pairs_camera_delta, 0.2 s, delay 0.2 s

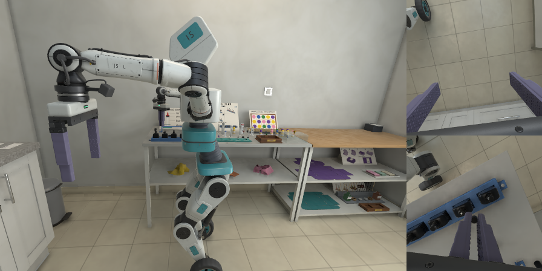R -327 -86 1479, -4 96 28, -86 -17 47, 11. L -318 75 500, -4 96 28, 9 28 -96, 128. Base. Camera 469, 4 -96 -28

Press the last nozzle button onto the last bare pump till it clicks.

R: position x=-1 y=+0 z=+0 rotation rx=+0.0 ry=+0.0 rz=-0.1 grip=-11 | L: position x=-1 y=+1 z=+0 | base forward=-30 left=+0 turn_left=+0.0
